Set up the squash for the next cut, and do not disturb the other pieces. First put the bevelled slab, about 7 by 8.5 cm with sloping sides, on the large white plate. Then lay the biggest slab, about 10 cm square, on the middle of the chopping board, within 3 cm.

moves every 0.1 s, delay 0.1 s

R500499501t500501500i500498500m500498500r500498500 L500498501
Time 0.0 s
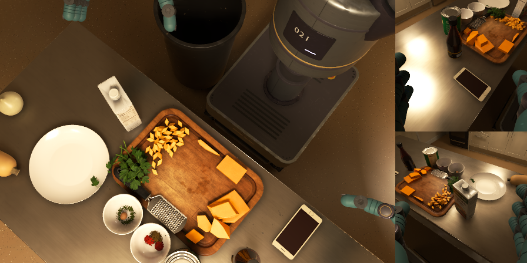C576 R456701375489550414401501513202t500381732i537616735m500616735r463616735e506555466 L595724236416555499499499600202t500620732i537383734m500383734r463383734e675581294

Rt500492495
Rt500512505i500487504m500487504r500487504
R501498502t500519507i500487504m500487504r500487504
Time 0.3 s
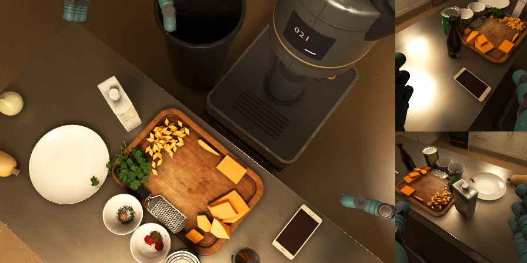C576 R456701375489550414401501513202t500380731i537615735m500615735r463615735e506556466 L594724236417555499499499600202t500620732i537383734m500383734r463383734e675581294

Rt500519508i500487504m500487504r500487504
Rt500519506i500487503m500487503r500487503
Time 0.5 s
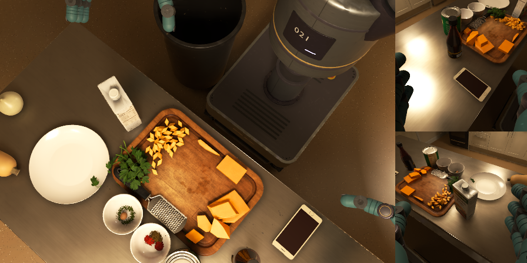C576 R456701375489550414401501513184t500392736i537604738m500604738r463604738e507555466 L594724235417555499499499600202t500620732i537383734m500383734r463383734e675581294

Rt500514504i500487503m500487503r500487503
Rt500511503i500489502m500487503r500487503
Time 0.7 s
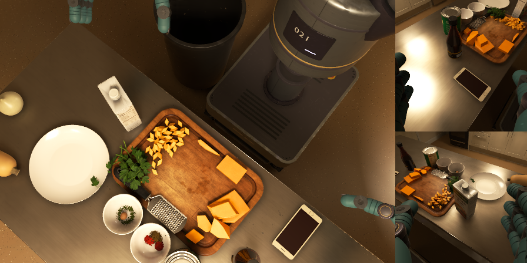C576 R456701375489550414401501513167t500401739i537597740m500597740r463597740e507555466 L595724236417555499499499600202t500620732i537383734m500383734r463383734e675581294

Rt500508502i500492501m500487502r500487502
Rt500507501i500494500m500487502r500487502
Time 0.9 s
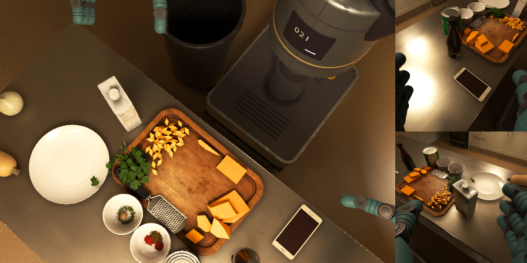C576 R456701375489550414401501513156t500406741i537591741m500591741r463591741e507555466 L595724236417555499499499600202t500620732i537383734m500383734r463383734e675581294

Ri500495500m500487501r500487501
Rt500505500i500495500m500487501r500487501
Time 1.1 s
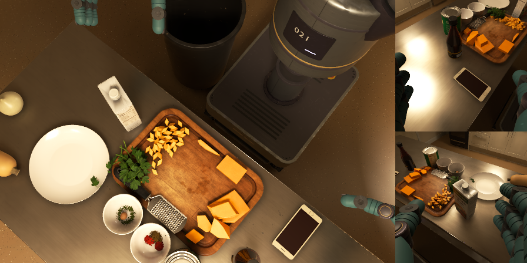C576 R456701375489550414401501513141t500411742i537586741m500581743r463581743e507555466 L594724236417555499499499600202t500620732i537383734m500383734r463383734e675581294

Rt500505500i500495500m500487501r500487501
Rt500505500i500495500m500487501r500487501
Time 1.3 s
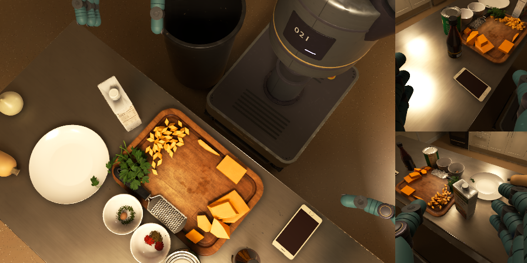C576 R456701375489550414401501513133t500413742i537584741m500574743r463574743e507555466 L595724236417555499499499600202t500620732i537383734m500383734r463383734e675581294

Rt500505500i500496500m500487500r500487500
Rt500506500i500496500m500487500r500487500
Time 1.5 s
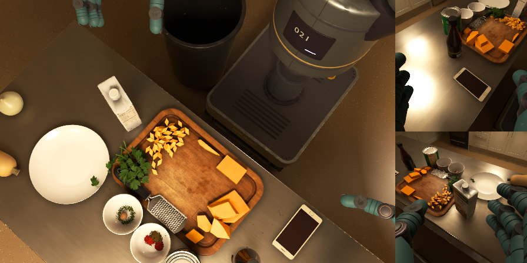C576 R456701375489550414401501513122t500416742i537581741m500567744r463567744e507555466 L595724236417555499499499600202t500620732i537383734m500383734r463383734e675581294

R500498502t500507499i500497499m500489499r500487499
R501497502t500507499i500497499m500492499r500487499
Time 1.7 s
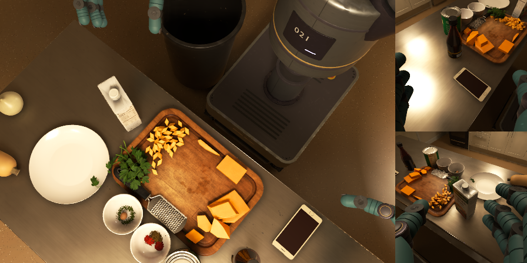C576 R456701375489550414401501513109t500420742i537578741m500557744r463557744e507555466 L595724236417555499499499600202t500620732i537383734m500383734r463383734e675581294

Rt500508499i500497499m500494499r500487499
Rt500509499i500496499m500495499r500487498
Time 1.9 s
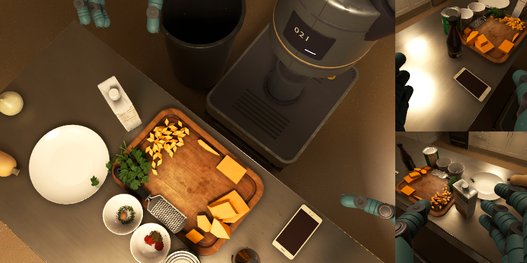C576 R456701375489550414401501513099t500425741i537576740m500552743r463548743e507555467 L594724236417555499499499600202t500620732i537383734m500383734r463383734e675581294

R500499501t500509499i500496499m500496499r500487498
Rt500509498i500496499m500497498r500487497
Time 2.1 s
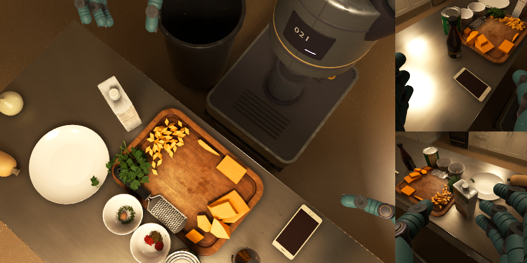C576 R456700375489550414401501513093t500428741i537574740m500549743r463542742e507555467 L595724236417555499499499600202t500620732i537383734m500383734r463383734e675581294

R500499500t500508498i500496499m500497498r500487497
R502498493501499498500t500508498i500496499m500497498r500487497
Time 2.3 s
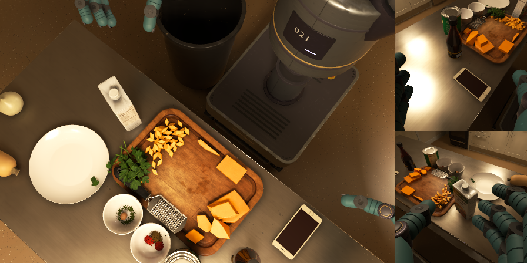C576 R456701375489550414401501513083t500435739i537571739m500546741r463532740e507555466 L594724236417555499499499600202t500620732i537383734m500383734r463383734e675581294

R504498483503498496500t500508498i500496499m500496498r500488496
R506497469505497493500t500508497i500496499m500495498r500488496
